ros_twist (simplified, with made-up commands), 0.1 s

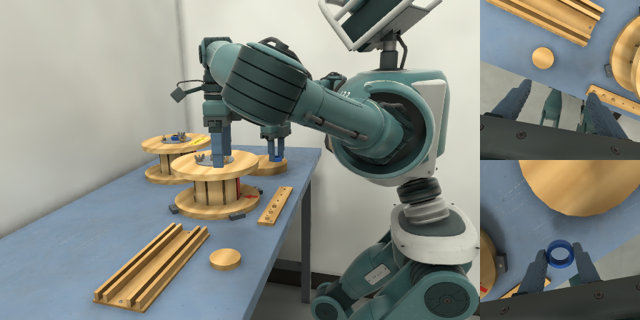R 358 -265 84, 0 -1 -100, -45 -89 1, 37. L 358 230 225, 1 0 -100, 18 -98 1, 80. Base. Camera 81 904 424, 32 -91 -28, -95 -32 -5

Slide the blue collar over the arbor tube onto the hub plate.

right_twist: {linear: {x: 0.096, y: 0.163, z: 0.129}, angular: {x: 0.00, y: 0.00, z: 0.00}}
right_gripper: {position: 0.000}
left_twist: {linear: {x: 0.000, y: 0.000, z: 0.000}, angular: {x: 0.00, y: 0.00, z: 0.00}}
left_gripper: {position: 0.080}
cmd_vel: {linear: {x: 0.000, y: 0.000}, angular: {z: 0.00}}
